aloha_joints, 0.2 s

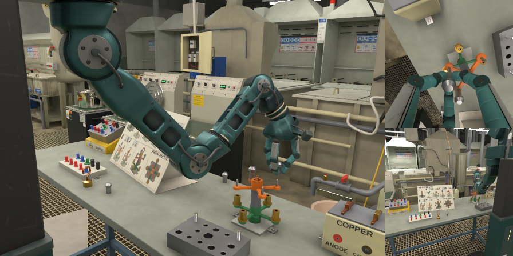R joints 18 36 101 -19 -101 -160, 540 -182 172, 0 0 -100, -68 73 0, 11, tips 0 -13 152, 13 7 152, -12 7 153. Torso joints 716. Base. Camera -225 -583 491, 70 68 -24, 70 -71 1
[0.306, 0.627, 1.771, -0.328, -1.755, -2.794, 0.08, 0.000, -0.013, 0.152, 0.013, 0.007, 0.152, -0.012, 0.007, 0.153, 0.716, 0.000, 0.000, 0.000]

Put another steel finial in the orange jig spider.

[0.303, 0.621, 1.764, -0.335, -1.743, -2.793, 0.00, 0.000, 0.002, 0.144, -0.005, -0.004, 0.140, 0.006, -0.004, 0.141, 0.716, 0.000, 0.000, -0.001]
